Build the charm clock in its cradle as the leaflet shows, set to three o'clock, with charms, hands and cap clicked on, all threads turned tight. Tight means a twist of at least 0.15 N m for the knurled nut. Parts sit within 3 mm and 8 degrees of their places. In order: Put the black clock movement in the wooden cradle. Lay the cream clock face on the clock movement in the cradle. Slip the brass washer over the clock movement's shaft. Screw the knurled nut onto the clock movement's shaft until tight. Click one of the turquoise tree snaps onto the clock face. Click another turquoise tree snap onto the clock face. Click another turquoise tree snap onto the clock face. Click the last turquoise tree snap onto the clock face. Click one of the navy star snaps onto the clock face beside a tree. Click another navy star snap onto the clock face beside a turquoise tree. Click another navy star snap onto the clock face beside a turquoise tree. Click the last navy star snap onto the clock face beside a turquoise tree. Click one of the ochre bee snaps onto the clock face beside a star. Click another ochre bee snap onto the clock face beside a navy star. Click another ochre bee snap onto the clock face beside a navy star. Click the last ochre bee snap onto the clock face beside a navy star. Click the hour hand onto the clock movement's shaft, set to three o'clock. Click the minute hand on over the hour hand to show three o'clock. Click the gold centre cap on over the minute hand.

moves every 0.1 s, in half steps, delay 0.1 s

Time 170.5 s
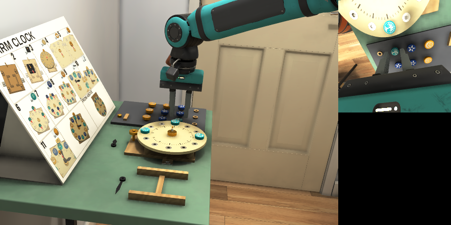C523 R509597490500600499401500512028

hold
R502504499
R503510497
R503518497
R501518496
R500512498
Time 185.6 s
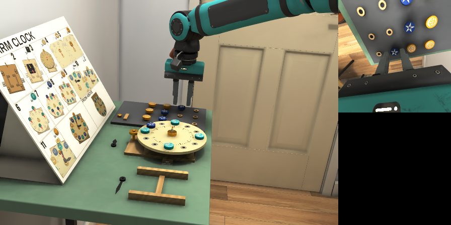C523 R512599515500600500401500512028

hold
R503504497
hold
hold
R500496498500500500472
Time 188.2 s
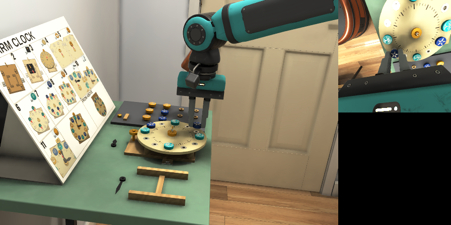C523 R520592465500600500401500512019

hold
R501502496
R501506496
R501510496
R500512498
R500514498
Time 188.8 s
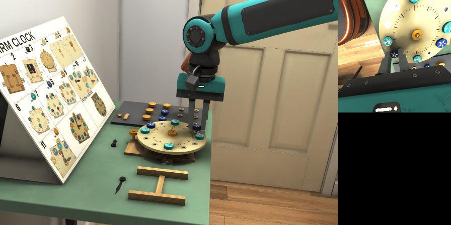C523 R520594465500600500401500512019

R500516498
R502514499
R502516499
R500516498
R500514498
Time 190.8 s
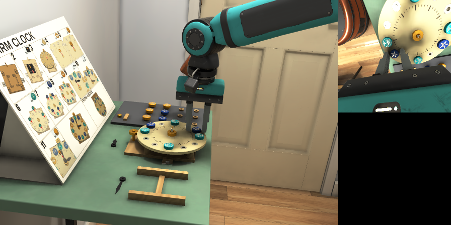C523 R520593465500600500401500511028

R467474541
R444492571
R432508584
R429518588
R437522583
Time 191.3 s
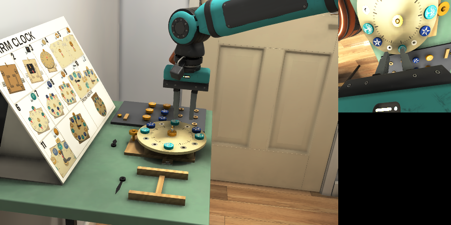C523 R508592479501600500401501511028

R446520569
R455520557
R467516541
R476512529
R488506516
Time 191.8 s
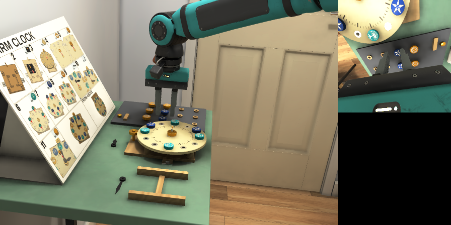C523 R499597491501600500401501511028

hold
hold
hold
R502504500
R502510500
R502518500
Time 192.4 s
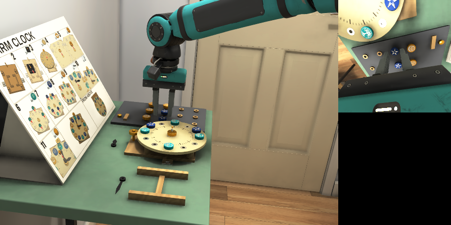C523 R498598492500600500401500511028

R500518498
hold
R500504498
hold
hold
R502496499500500500472
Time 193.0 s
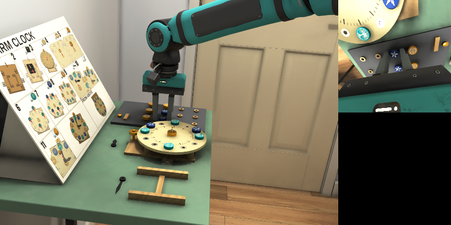C523 R498601492500600500401500511028

hold
hold
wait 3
R503490497
R504476493
R509460480
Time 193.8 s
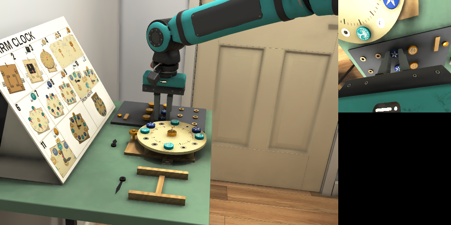C523 R498600492500600500401500511019

R519446457
R532442429
R544442404
R553452385
R559464376
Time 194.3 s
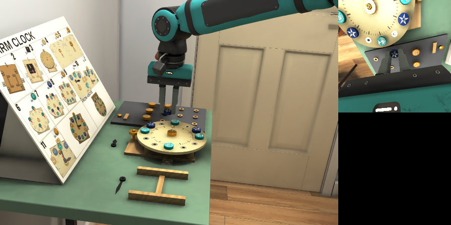C523 R503590480500600500401500512019

R559480376
R555496384
R545510400
R536520418
R527526439
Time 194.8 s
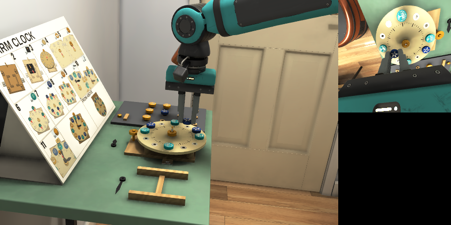C523 R515588456500600500401500511019

R521526458
R512520474
R507510487500502500500
hold
hold
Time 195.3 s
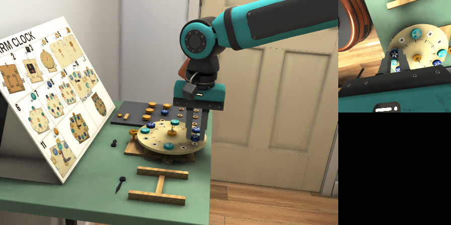C523 R518593448500600500401500512019

hold
R502502499
R500506498
R500510498
R500510498
R502512499
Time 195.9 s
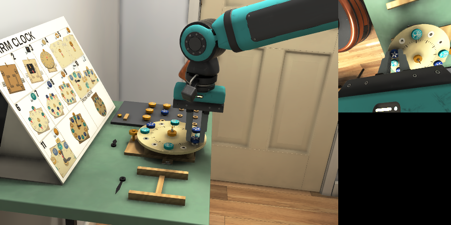C523 R518594448500600500401500512019

R502514499
R502516499
R502518499
hold
hold
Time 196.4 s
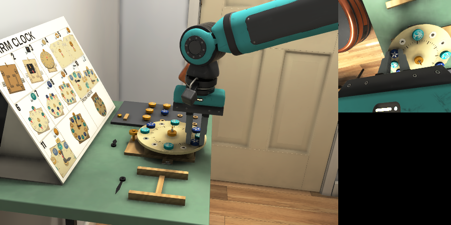C523 R518595448500600500401500512020

R500506498
R500500498
R500498498
hold
hold
R502498499
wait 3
R502498499500500500510
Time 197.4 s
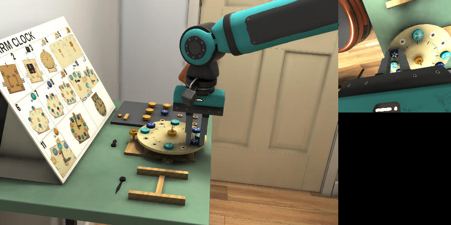C523 R518595448500600500401500512020

R502498499500500500508
hold
R500496498
hold
R500482498
R500468500
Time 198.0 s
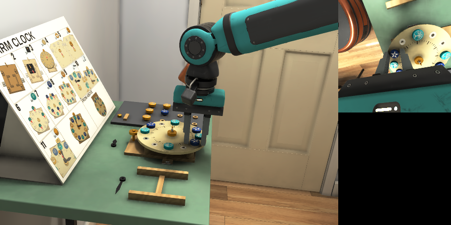C523 R518595448500600500401500512028

R491462529
R480472565
R466488607
R458502632
R454510645
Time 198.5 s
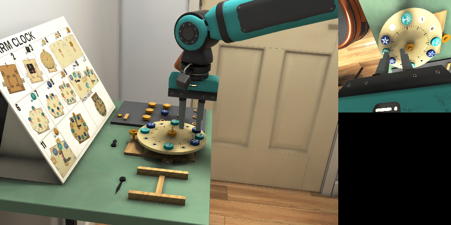C523 R513590463500600500401500512028

R453514651
R455518643
R459518634
R464518615
R471516596501498502500
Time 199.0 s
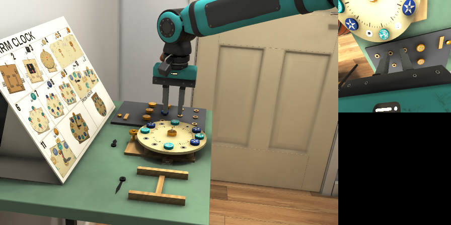C523 R503594493501600499401501512028

R476514572
R485510552
R491504531502500500500
R497502514
hold
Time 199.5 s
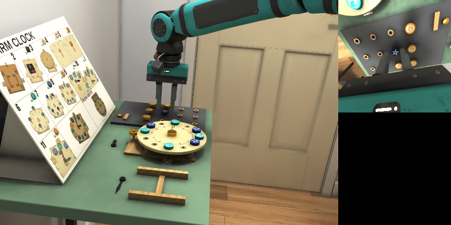C523 R500597504500600500401500511028

hold
hold
R502502499
R502508499
R500516498
R500516498
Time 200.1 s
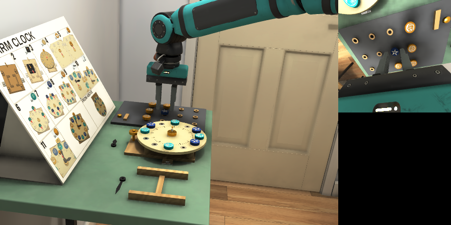C523 R500599504500600500401500512028

R500512498
hold
hold
hold
R502496499500500500472
hold
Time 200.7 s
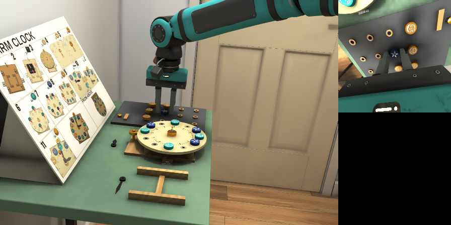C523 R500601504500600500401500512028

hold
hold
R500494498
R500480498
R500464492
R496454466
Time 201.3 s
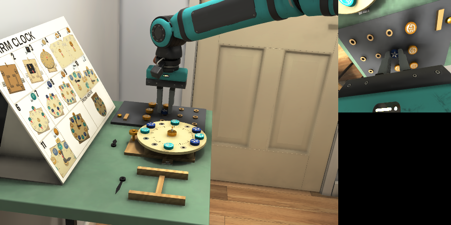C523 R500599504500600500401500512019

R489452434
R480458394
R476464371
R473472356
R472480353
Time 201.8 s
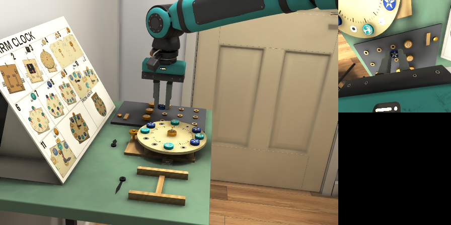C523 R496591487500600501401500512019

R474490360
R475498373
R481506392
R483510409
R489512434
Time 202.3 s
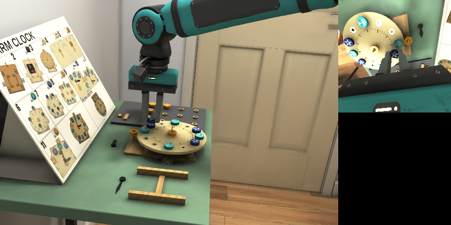C523 R491590460500600501401500512019

R491512453
R496508472
R499504485500502500500
hold
hold
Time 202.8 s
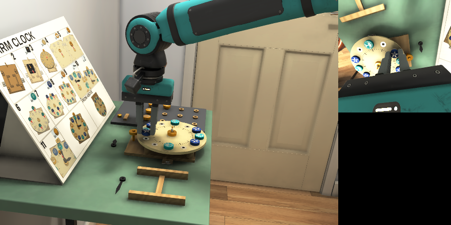C523 R489592452500600500401500512019

hold
R502502500
R502506500
R502510500
R502510499
R502512499
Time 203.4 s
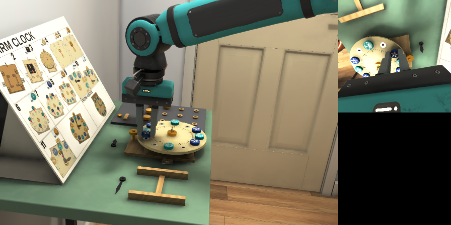C523 R489594452500600500401500512019

R502514499
R500516498
R500518498
hold
R500514498
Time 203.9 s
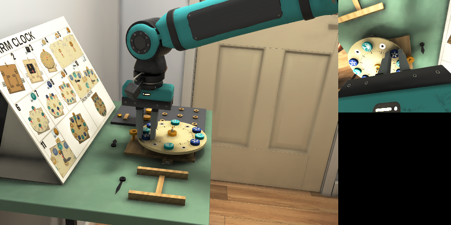C523 R489595452500600500401500512020

R502506499
R502500499
R502498499
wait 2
R502498499500500500510
R502498499500500500508
hold
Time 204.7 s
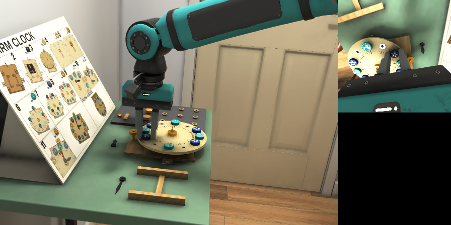C523 R489595452500600500401500512030

hold
R500494498
R500480498
R501466502500496500500
R507458529500484502500
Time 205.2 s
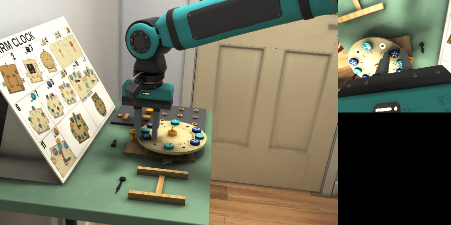C523 R489593452500600500401500512028

R514462559500466500500
R519474591500446500500
R520486604502428500500
R522496612502418500500
R524500613502414500500
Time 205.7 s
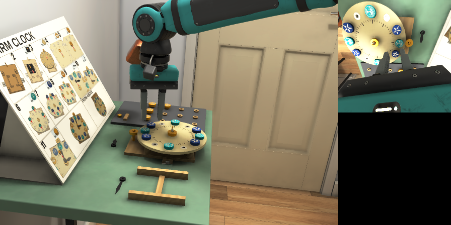C523 R492588470500600500404500472028

R524504615500414500500
R524508613500416500500
R522510612502416500500
R522514612502416500500
R523516610502416500500
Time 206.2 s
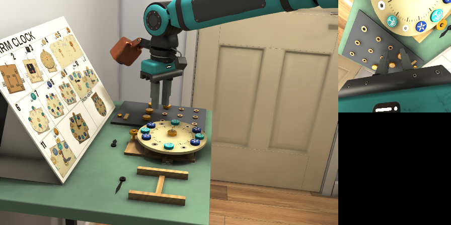C523 R497591494500600500439500421028

R522520606500418500500
R521522593502428500500
R516522578502440500500
R514518559502460500500
R509514541
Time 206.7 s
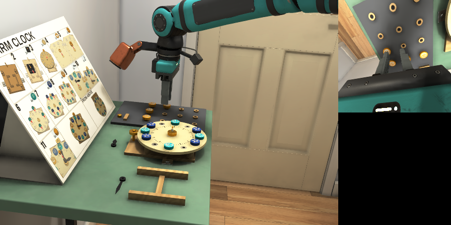C523 R501596513500600500485500401028

R507506522
hold
R502500500500500500500
R502498499
hold
